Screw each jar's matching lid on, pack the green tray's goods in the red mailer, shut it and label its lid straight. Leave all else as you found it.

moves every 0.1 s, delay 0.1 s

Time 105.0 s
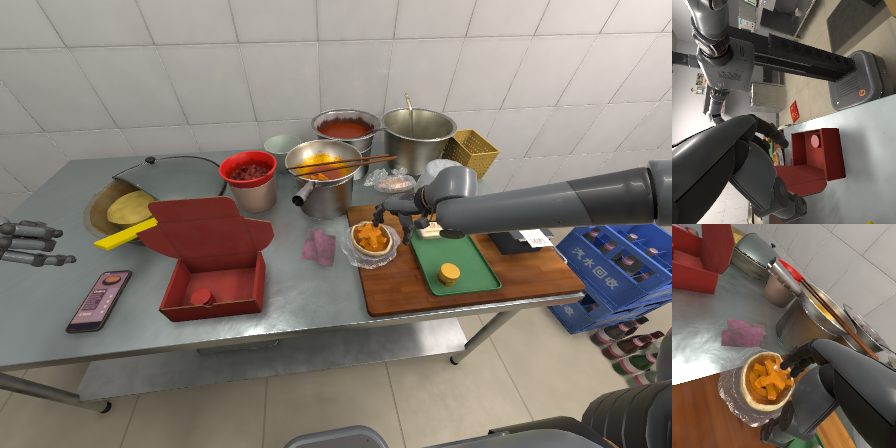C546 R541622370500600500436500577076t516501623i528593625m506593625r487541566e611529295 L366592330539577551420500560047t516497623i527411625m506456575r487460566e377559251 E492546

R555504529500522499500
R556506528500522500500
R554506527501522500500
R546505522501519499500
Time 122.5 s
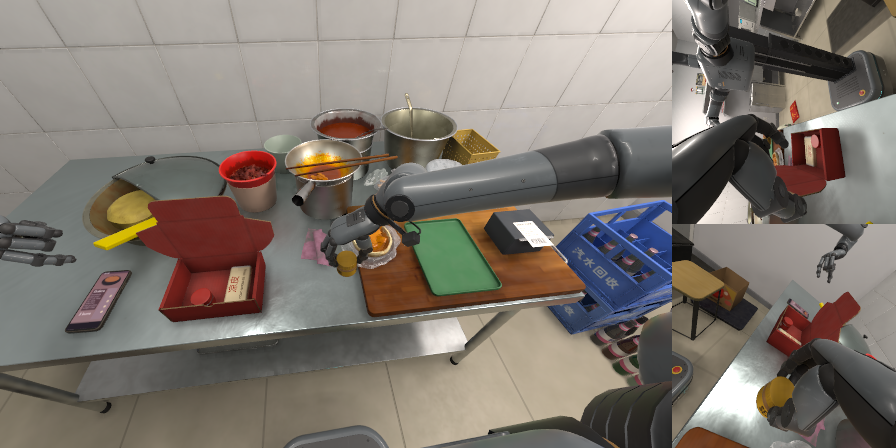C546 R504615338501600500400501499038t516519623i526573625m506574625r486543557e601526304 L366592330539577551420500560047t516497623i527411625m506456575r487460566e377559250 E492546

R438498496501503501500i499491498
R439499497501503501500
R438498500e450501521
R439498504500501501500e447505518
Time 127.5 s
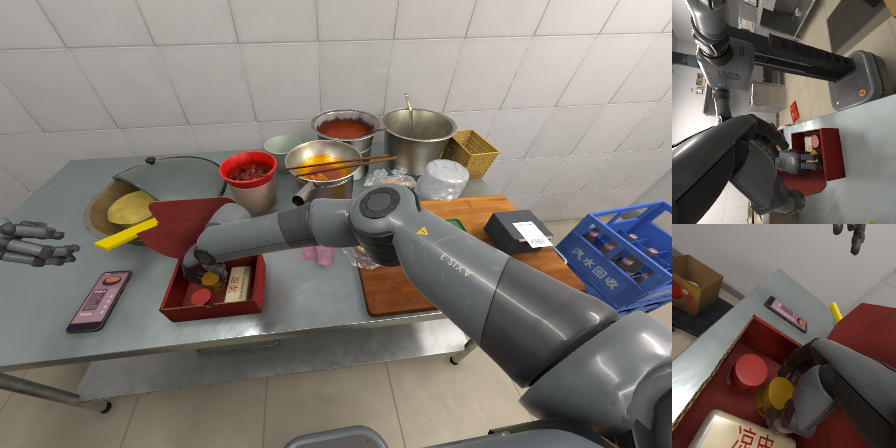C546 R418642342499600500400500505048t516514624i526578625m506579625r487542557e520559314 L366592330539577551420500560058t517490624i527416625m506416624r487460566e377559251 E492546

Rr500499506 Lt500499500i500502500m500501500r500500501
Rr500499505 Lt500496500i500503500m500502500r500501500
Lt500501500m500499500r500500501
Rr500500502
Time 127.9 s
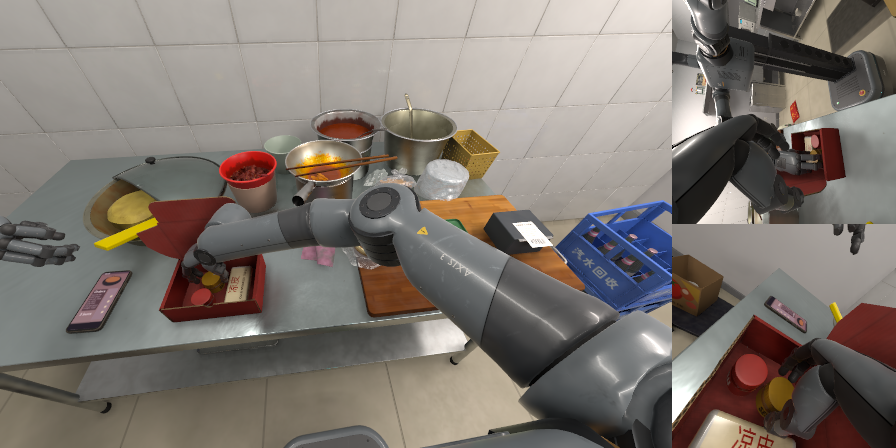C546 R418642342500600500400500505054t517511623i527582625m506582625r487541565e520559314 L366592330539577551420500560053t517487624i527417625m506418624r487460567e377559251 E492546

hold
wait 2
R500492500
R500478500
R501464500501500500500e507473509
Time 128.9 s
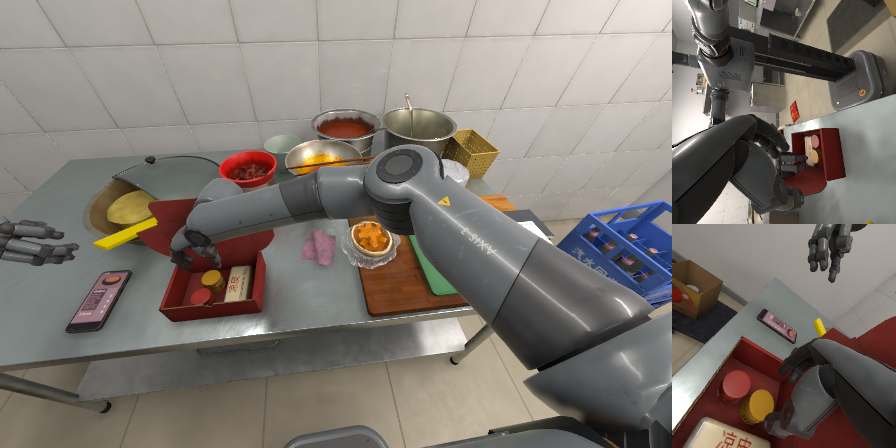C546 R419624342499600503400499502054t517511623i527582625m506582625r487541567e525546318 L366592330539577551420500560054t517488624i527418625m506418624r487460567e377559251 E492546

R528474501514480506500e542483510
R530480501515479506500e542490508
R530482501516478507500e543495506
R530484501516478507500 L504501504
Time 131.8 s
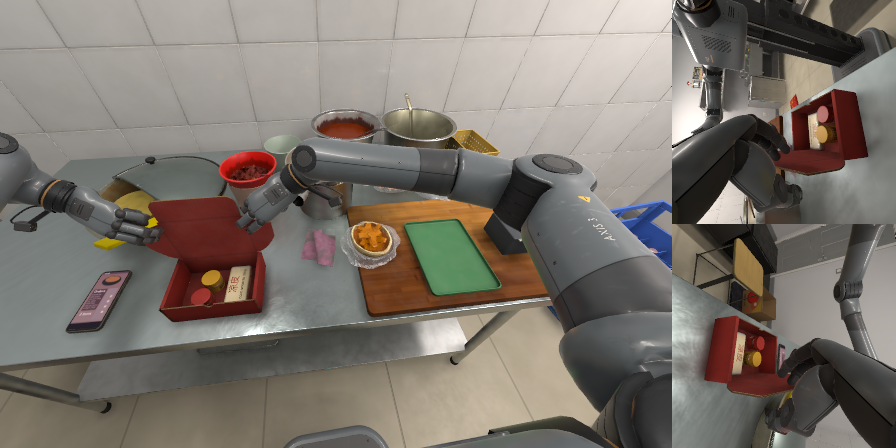C546 R455605359450577540438500422044t517516624i526577625m506576625r487541567e571553322 L391605352539577551420500560044t517484624i526423625m506423624r487460567e383568263 E492546

R500518498t500504500i500495500m500495500 L500517498501500501500t500496500i500505500m500505500
R500510496t500504500i500495500m500494500 L501509496t500496500i500505500m500505500
R501504495t500504500i500495500m500495500 L502504495500500500500t500496500i500505500m500505500
R501500495t500504500i500495500m500495500 L502500495t500501500i500505500m500505500
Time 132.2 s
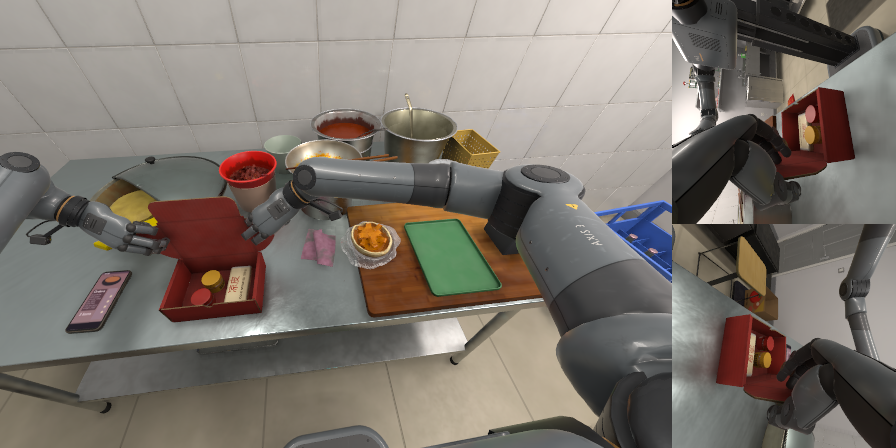C546 R455613358449576540438500422032t517521624i526570625m506569625r487541567e571556322 L391613351538577552420499560034t517479624i526430625m506429624r487460567e383572261 E492546

R500500496t500504500i500495500m500494500 L502500495i500505500m500505500
R499500496t500501500i500495500m500495500 L502500496i500505500m500505500
R499500495t500499500i500495500m500494500 L502500496i500505500m500505500
R498499494i500495500m500500499 L503500495i500505500m500505500
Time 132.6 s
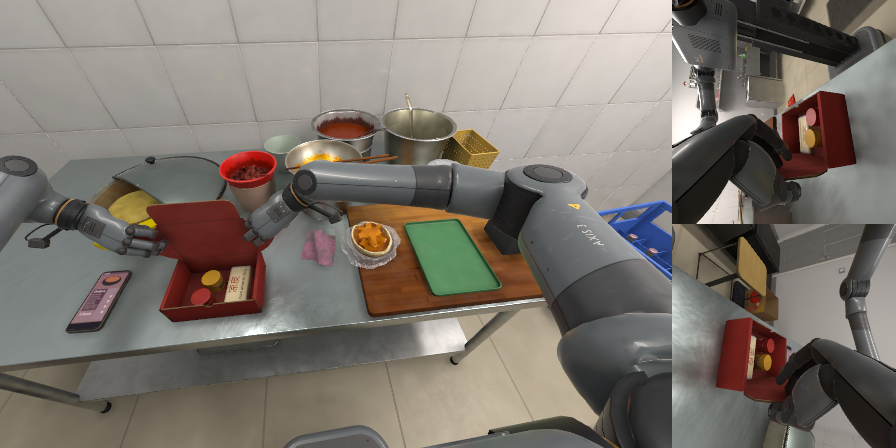C546 R455614356450576540438500422023t517524624i525564625m506563625r487541567e571556322 L392614349538577552420500560029t517481624i525436625m506435624r487460567e382572259 E492546

R498499495i500495500 L504499495i500505500m500505500
R497499495500502500500i499495500m500502500 L504499496500499500500i500505500m500505500
R497500494500504500500i499494500 L504499496500496500500i499505500m500501500
R497500494500509499500i499494500 L505499495500490501500i499506500m500499500
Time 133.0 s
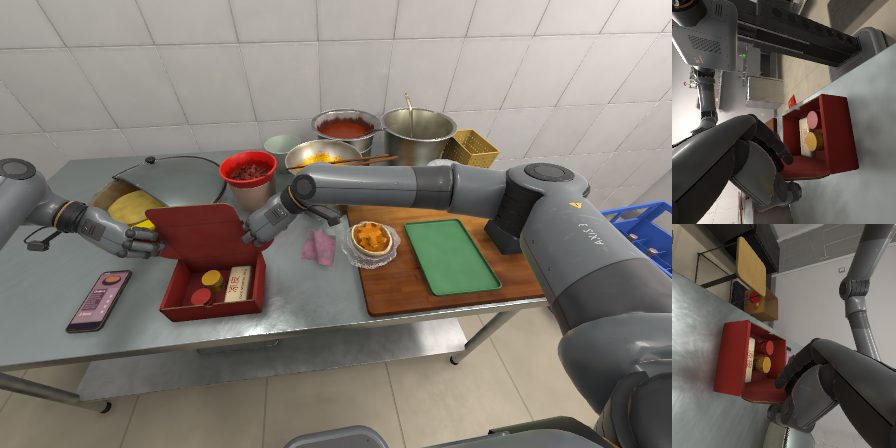C546 R454614354450576541437500423022t517522624i524558625m506562624r487541567e572555322 L393614348538577552419500559024t517481624i525442625m506441625r487460567e382572256 E492546

R496500494500515499500t500506499i500498499m500499499 L506499494500485501500t500496500m500501500e490495471
R495499493500517500500t501515498i500496498m500495498r500500498e497473502 L506499494500483500500t500488498i500503498m500505498r500500499e490492470
R495499492500516501500t501523494i499493496m500491496r500500497 L506500495500483500500t501481497i500505497m500508497r500500497
R494499493500516501500t502523493i499492496m500489495 L507500497500483500500t502480495i500506496m500510495
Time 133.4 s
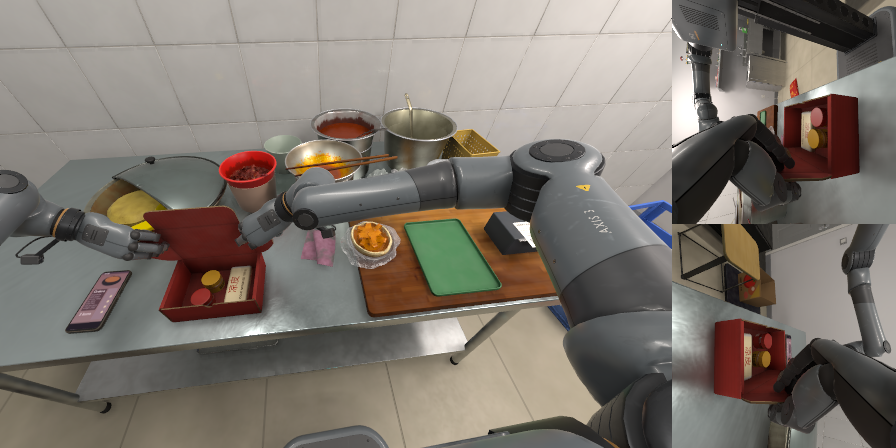C546 R453614353460577549423501436016t517525623i524553624m506562624r487541566e571546323 L395613346527577558410500543018t517479624i524448624m506442625r487460567e378570246 E492546

R493500495500517500500t501515495m500490495r500500497 L507499498501483500500t502483495r500500497
R493500497500519500500t502514496i499494498m500489496r500500497 L508499498501482500500t502484495i500504498m500507497r500500497
R493499498501520501500t502514496i499493498m500492497 L509498498500481499500r500500497
R492499498501520501500t502515495i499492497r500500497 L509498499500482499500t501484496i500506499m500509497r500500497
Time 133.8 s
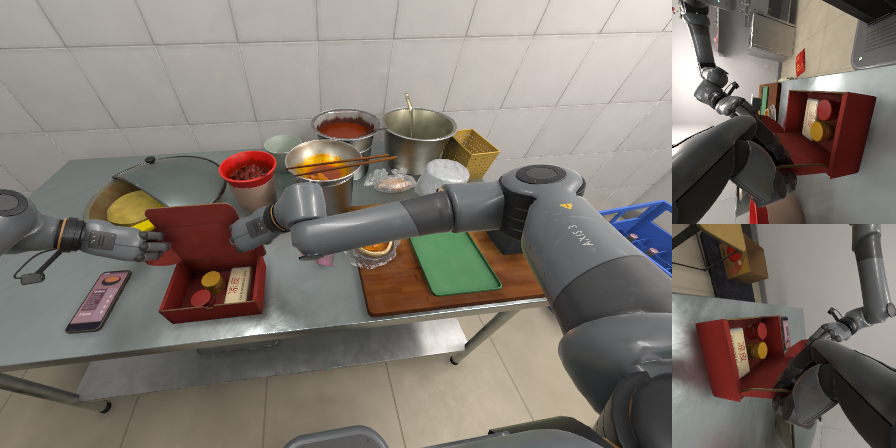C546 R451614350473577557410501457001t517534622i524548622m506555622r487541562e571558321 L397614345511577563402499518001t518468621i524453621m506447622r487460563e376567234 E492546

R492500499500519500500t502517495i499491497m500493498 L509499500500482500500t501484495i499507498r500500497e496479484
R492501500500519500500t502518494i499490496r500501497 L509499501501481500500t501483495i499509498m500508497
R492501501500519500500 L510499502500482500500t501481494i499510497m500508497r500499498
R492501501500519500500t502520493i499490496m500495498r500501498 L509500503500482500500r500499498
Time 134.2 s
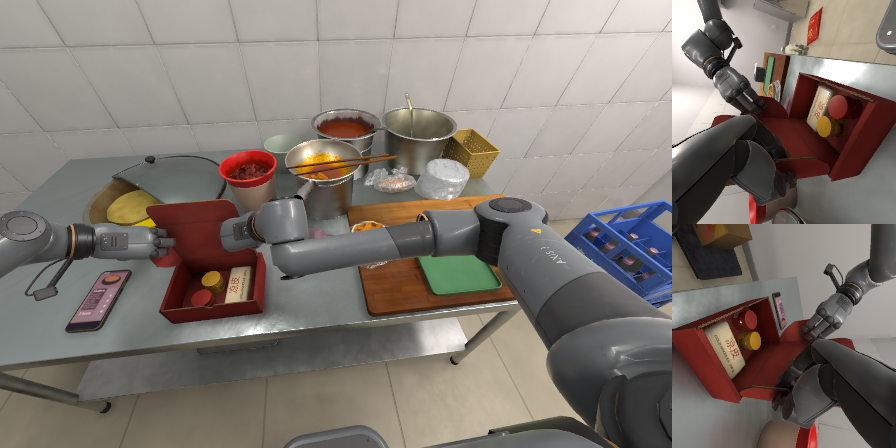C546 R448613350490577563401500484000t517534622i523547623m506552622r487541559e566570320 L400613345493577564401499490000t518467622i523454622m506451622r487460559e374558228 E492546

R492501502500519500500r500501498 L508501504500481500500t501480493m500505498
R493501503501519500500i499489495 L508501503500482500500i499509496r500499499
R493502503500518500500 L509501503500484500500t502479492
R494502503500514499500 L508500503501487500500
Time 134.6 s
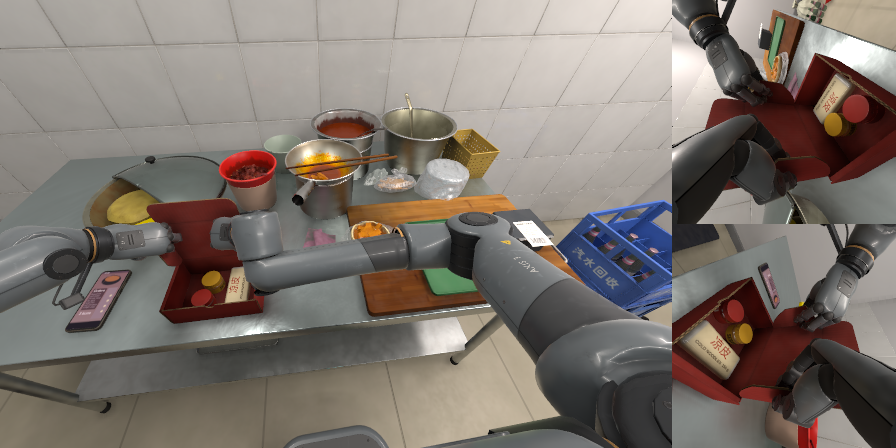C546 R445612350507577564401500511000t517533622i523547623m506551622r486542556e556576318 L402613346476577559407499463000t517468623i523455623m506453622r487458557e374547228 E492546

R497502502500507499500 Li499510495m500503498r500499499
Rt503520493m500498499 L501500501501498500500m500502499
hold
hold
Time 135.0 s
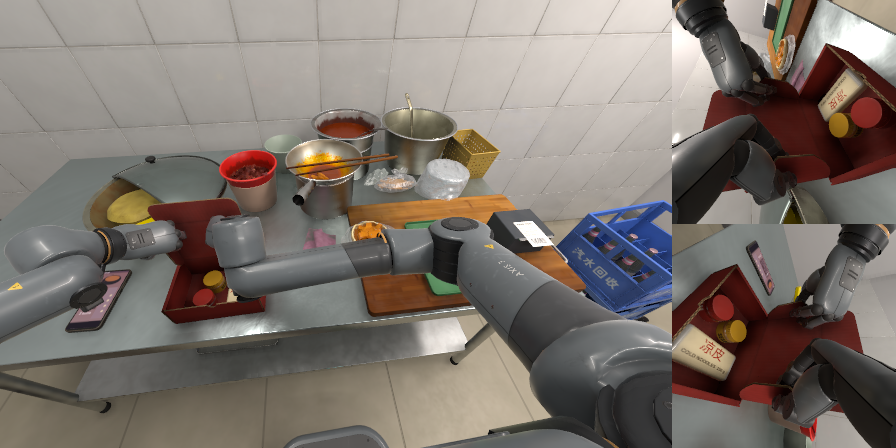C546 R444613351515577562403500524000t517533623i523547623m506550622r486542556e551577318 L404613346470577556412500453000t517468623i523454623m506454622r486457556e374550227 E492546

R503501499500496499500t502515495i499491496m500499500 L498499500500505501500t501484495i499508496m500501499
R505501498500493499500t501505499i500497499 L495498498500510501500t500495499i500503499m500501500
R507500498499491499500t500499500i500501500m500501500 L494497497500511501500t500501500i500499500m500499500
R508499497499491500500t500499500i500502500 L494495496500510501500t500501500i500498500m500499500
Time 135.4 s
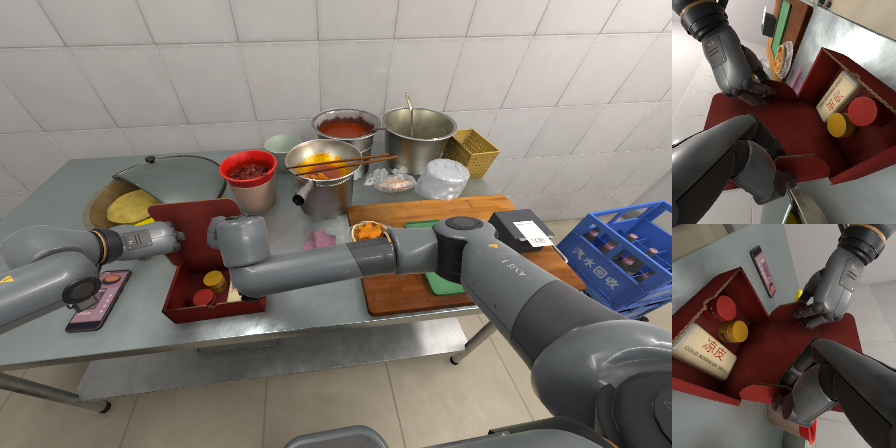C546 R445612350512576563402500519000t517533623i523547624m506550622r486542556e553577318 L403613346474577558409500459000t517469623i523454623m506453623r486457556e374544228 E492546

R506496495500493500500t500499500i500504501m500502500 L497489492501507500500t500501499i500497500m500498499
R504492492500494500500t501499500i500503500m500502500 L501484487500504499500t500501499i500499499m500498500
R502486488t501496499i501507500m500508500r500499502 L503480484499501499500t500503500i501489501m500493501r500501502
R501481485t501489500i501515501m500515502r500499505 L504478484497498497500t500509500i502477502m500485501r500501505
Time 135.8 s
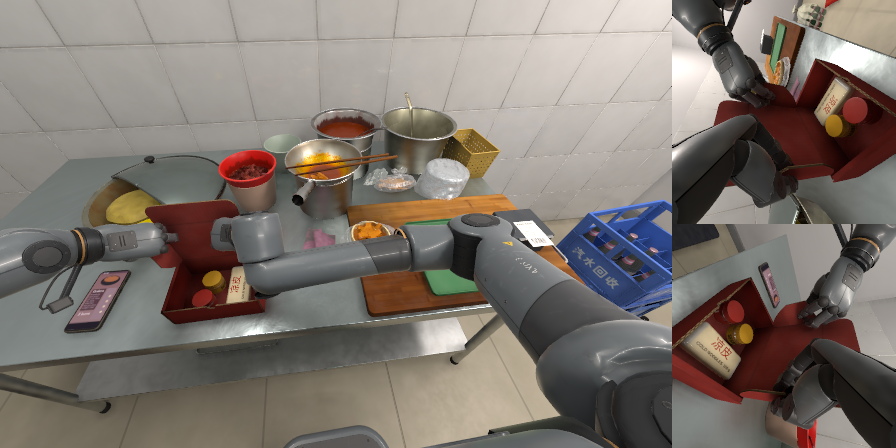C546 R447611348505577564400500508005t517529623i524550624m506552622r486542556e559576318 L402609342480576562405500469003t517473623i523456622m506451622r486457556e376535227 E492546

R502479487497504503500t500483500i502520502m500520502r500500506 L498482491492493490500t500515500i503473501m500481501r500501506
R505481492493509506500t500477499i502520501m500521502r500499506e502500499 L490486500488488482500t501521499i502476501m500479501r500501505
R509487501489514510500t500483500i502517500m500516501r500499505e507506496 L484491505486485478500t500515500i502481500m500481501r500501505
R511491508487518513500t500495500i501513499m500510500r500499504e510510494 L481494507486484478500t500506500i501488500m500486501r500501504
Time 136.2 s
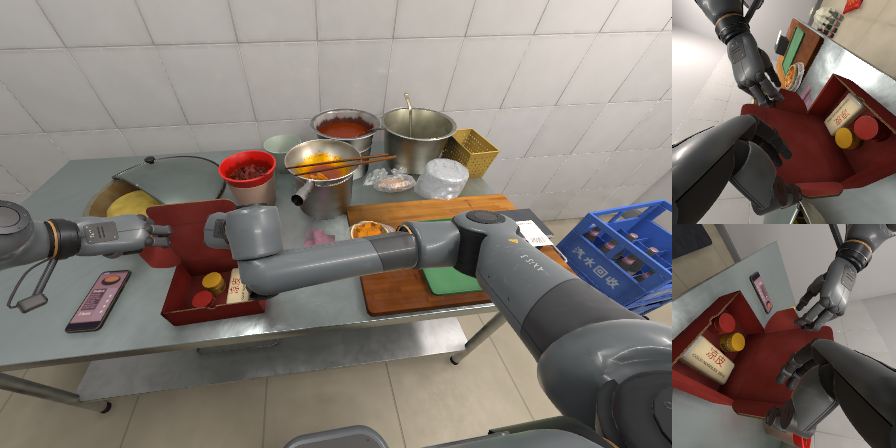C546 R448603343504580560401496513043t517512623i526570625m506573624r487541562e559575319 L401601339485584552409510459041t517488623i526429624m506431624r487459562e379523227 E492546

R514494510485519514500t500504501 L483494507485484478500t500498500r500501503
R516493511485519514500t500506500 L484493507486485478500t500495500
R516494511486519515500 L484494507486485478500t500495500r500500501
R515494511486520515500 L483496507486484478500
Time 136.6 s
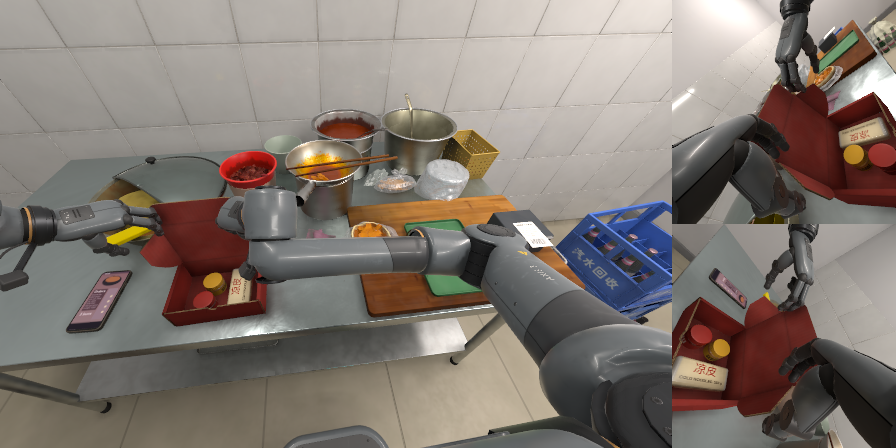C546 R454600346501592540411483541058t517508624i527582624m506583624r487540566e564580316 L395599341506594532428527436059t517493623i527418624m506417625r487460566e376534228 E492546

R514496511485519514500 L484498507486484479500
R513498511485519514500 L485500508486485479500
R512502511486519514500 L488503508486485479500
R510506511486519514500 L490508508486485479500
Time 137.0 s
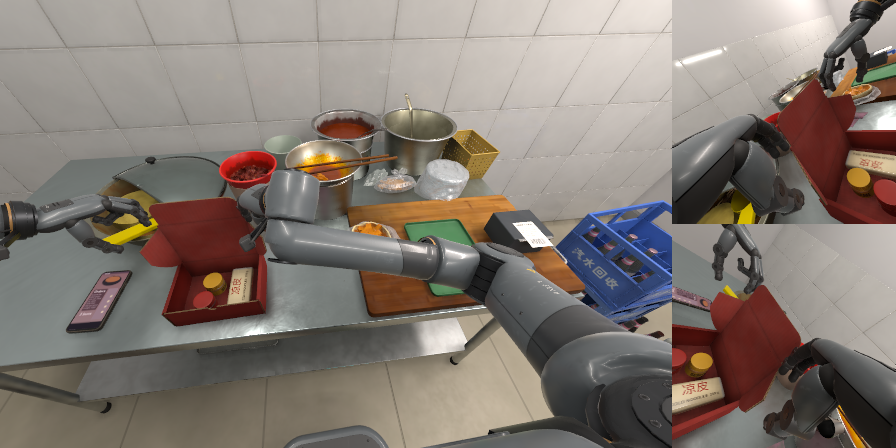C546 R459599350489597520431478569056t517510623i527583624m506583624r487540566e567587311 L389598343532593517456531416056t517489623i527418624m506417625r487460567e374543231 E492546

R508510511486519514500 L491512509486485479500
R505513511486519514500 L493515510486484478500
R504516512486519514500e498517487 L494517510486484478500
R503518512486519514500 L495518509486485479500
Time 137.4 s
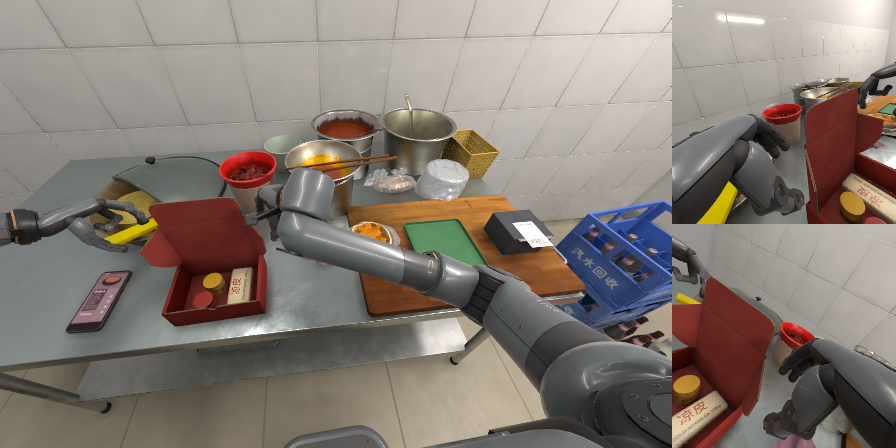C546 R462602354471596504459484590056t517510623i527583624m506583624r487540566e567595305 L385602347558581509486521403056t517489623i527418624m506417625r487460567e374552236 E492546

R503518511486518514500 L496518509487485480500
R502516509488516513500 L497516508488486482500
R502510505493510508500 L498510505493492489500
L499503501498497496500
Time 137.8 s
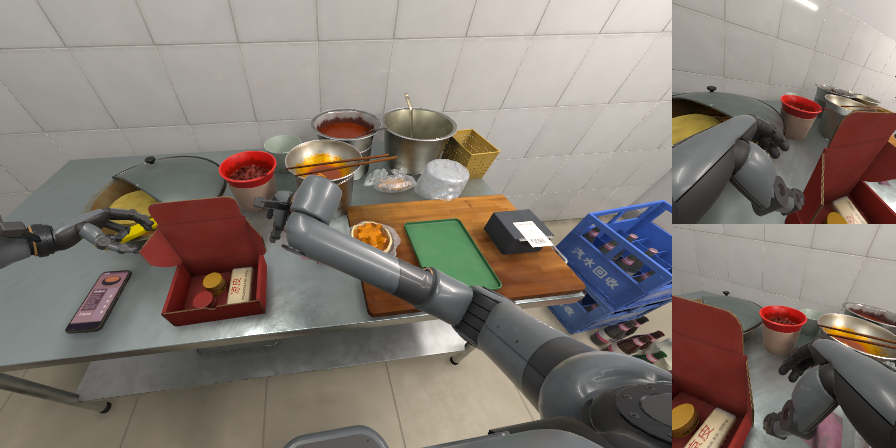C546 R462609359452588495486498599056t517510623i527583624m506583624r487540566e565602299 L384609351578561510511502401056t517489623i527418624m506417625r487460567e375559240 E492546

hold
hold
hold
hold
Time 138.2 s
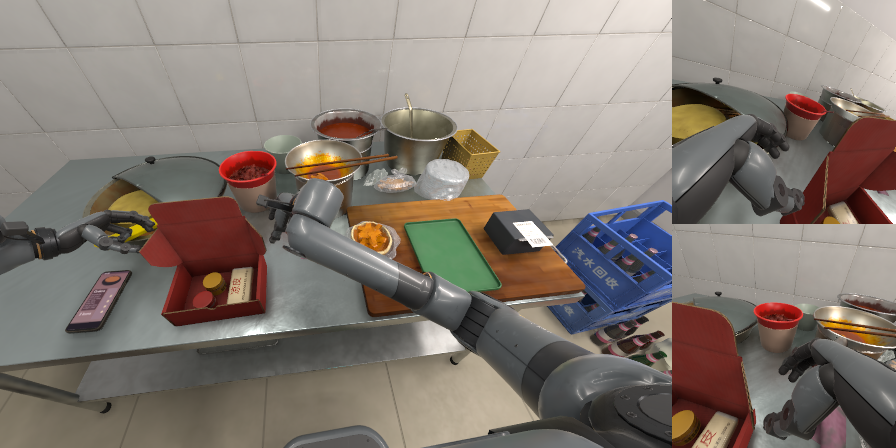C546 R462610359450586494489500599056t517510623i527583624m506583624r487540566e564603298 L384610351580559511514500401056t517489623i527418624m506417625r487460567e375560240 E492546

hold
R500499500
hold
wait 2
R493501498500499503500t500505500i499495500m500495500 L507503499500499500500t500495500i500505500m500505500e500502495
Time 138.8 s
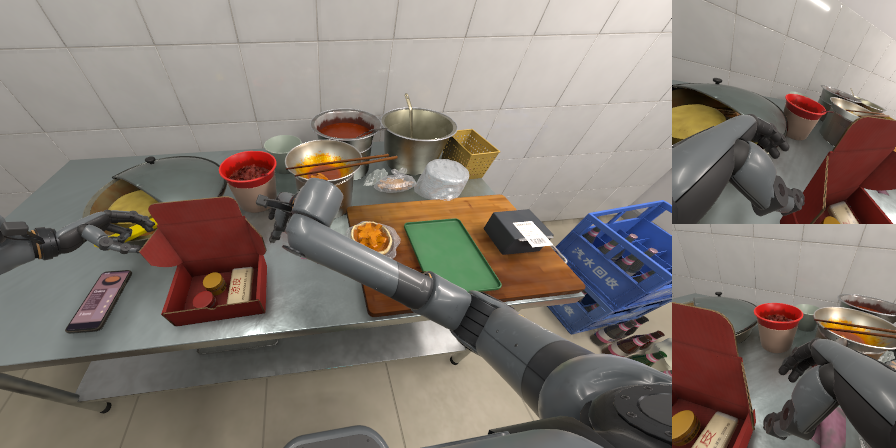C546 R462610359450586494489500599056t517510623i527583624m506583624r487540566e564603298 L384610351580559511514500401056t517489623i527418624m506417625r487460567e375560240 E492546

R486501497499497507500 L513505497500498500500e500505489
R483501496499496509500t500505500i499495500m500495500 L515506497501498500500t500495500i500505500m500505500e499501491
R484502497499497509500t500504500i500495500m500495500 L514505498501498500500t500496500i500505500m500505500e499498494
R487503497499498509500t500504500i500496500m500495500 L512503499t500496500i500505500m500505500e500498494
